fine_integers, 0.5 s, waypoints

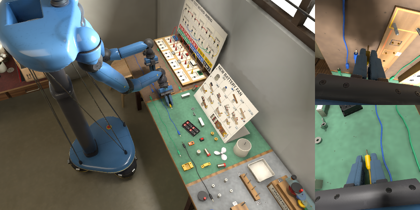R 520 -193 19, 3 -76 -64, -100 -4 0, 17. L 510 105 51, 0 -38 -93, 100 0 0, 10. Base. Camera 56 -1100 1339, 23 56 -80, 93 -37 0
52041,-19319,1880,17443,-16721,8115,1730,51042,10482,5141,20098,20143,-3954,1030,0,0,0

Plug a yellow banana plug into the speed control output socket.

52041,-19324,1732,17462,-16730,8112,27,51041,10478,5144,20096,20142,-3957,28,5,1,1
